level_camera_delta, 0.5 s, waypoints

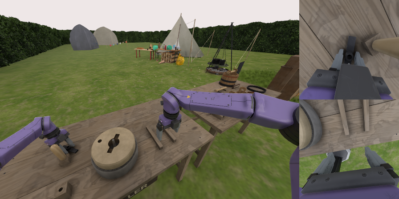R 94 419 342, 0 100 1, 89 0 47, 94. L -510 596 368, 31 95 -8, -26 0 -97, 37. Base. Camera 614, 0 53 85, 100 0 0

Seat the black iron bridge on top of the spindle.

L500499500500500500463 B500500500
